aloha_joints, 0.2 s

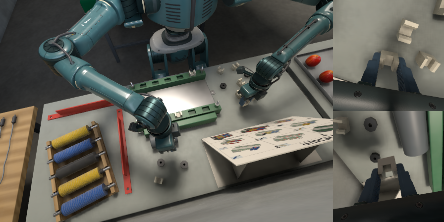R joints 93 42 -98 89 -86 71 -37, 537 -178 953, 12 18 -97, -99 12 -10, 29. L joints 91 47 -111 112 82 -70 -101, 407 189 862, 1 0 -100, -21 98 0, 29. Torso joints 402. Base. Camera 690 -198 1491, -46 5 -89, 23 97 -7
[1.582, 0.812, -1.946, 1.961, 1.425, -1.225, -1.756, 0.26, 1.625, 0.734, -1.717, 1.562, -1.493, 1.240, -0.647, 0.26, 0.402, 0.000, 0.000, 0.000]

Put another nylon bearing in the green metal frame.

[1.665, 0.735, -1.901, 1.986, 1.520, -1.295, -1.714, 0.16, 1.651, 0.844, -1.747, 1.772, -1.446, 1.329, -0.913, 0.16, 0.403, 0.000, 0.000, 0.000]
